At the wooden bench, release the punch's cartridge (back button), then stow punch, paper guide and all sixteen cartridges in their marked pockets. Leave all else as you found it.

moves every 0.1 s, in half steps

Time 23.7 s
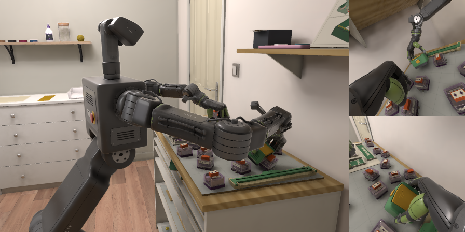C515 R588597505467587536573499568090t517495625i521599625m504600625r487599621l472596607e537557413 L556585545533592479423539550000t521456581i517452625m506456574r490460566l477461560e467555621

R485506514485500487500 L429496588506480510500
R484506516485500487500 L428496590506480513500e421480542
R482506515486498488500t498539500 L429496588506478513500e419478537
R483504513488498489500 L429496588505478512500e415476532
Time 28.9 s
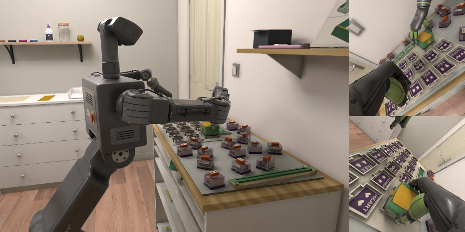C515 R548600600505600508475493596090t515495624i521599625m504600625r487600621l472596607e541558500 L488584632500600500401500485000t521456581i517452625m506456574r490460566l477461560e389546629

R501510505490500506500
R503510506489500507500
R502504504493500505500
hold
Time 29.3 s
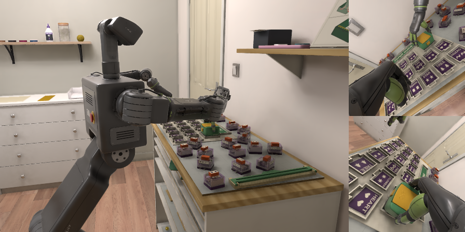C515 R549602602500600501475499597090t516494624i521599625m504599625r487599622l472596607e536557507 L488584632500600500401500485000t521456581i517452625m506456574r490460566l477461560e389546629

R499500497
Rt499538500i499479502r501492501
Rt499529501i499484502m500492500r501494501e499494502
R499502497t499510501i500495501m500497500r500498500
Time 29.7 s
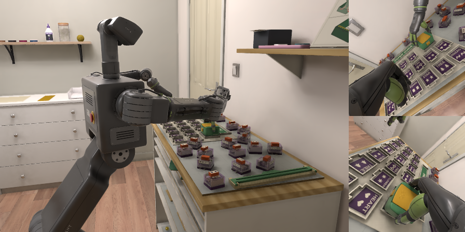C515 R549602602500600501475499597090t515494624i521599625m504599625r487599622l472596607e537557507 L488584632500600500401500485000t521456581i517452625m506456574r490460566l477461560e390546629

Rt500499500i500501500m500501500r500501500l500501500
Rt500498500i500503500m500503500r500504500l500503499e500488500
R500498496t500497499i500504499m500505500r500506500l500505498
Rt500496499i500505499m500506500r500506500l500508496
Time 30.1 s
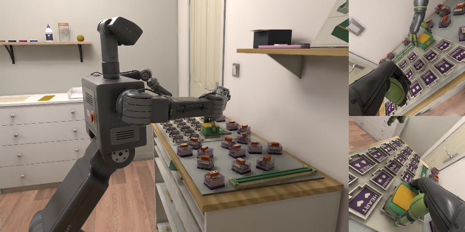C515 R549603602500600501475499597096t516490623i521603625m504603625r487603622l472599605e537555506 L488584632500600500401500485000t521456581i517452625m506456574r490460566l477461560e390546629

R499496497
R499494497t500498500
R498490496
R498482496i500499500
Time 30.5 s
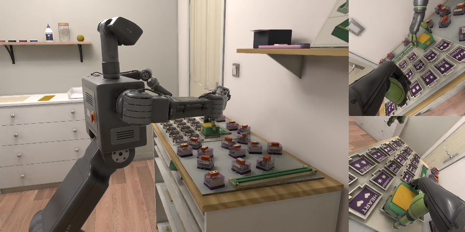C515 R549602602500600501475499597096t515487623i521607624m504607625r487607621l472604602e537554506 L488584632500600500401500485000t521456581i517452625m506456574r490460566l477461560e390546629

R499470497t500501500
R499456497
R498448496
R498454496
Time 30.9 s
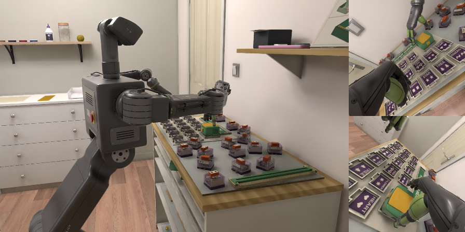C515 R549594602500600501475499597096t515488623i521606624m504607625r487607621l472604602e538550506 L488584632500600500401500485000t521456581i517452625m506456574r490460566l477461560e389546629

R499470497
R499486497
hold
hold
hold
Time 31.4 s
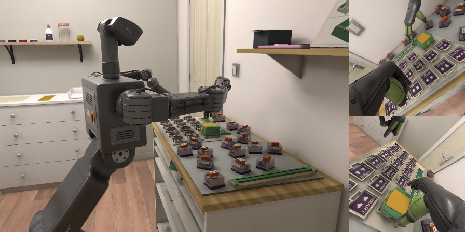C515 R549590602500600501475499597096t515488623i521606624m504607625r487607621l472604602e537549507 L488584632500600500401500485000t521456581i517452625m506456574r490460566l477461560e389546629

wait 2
Ri501500500m501500500r500486502l500497502
Ri502500500m502500500r501454492l502473507
Ri502500500r502440468l506444494
R498496496i502500500m502500500r502455449l507442464
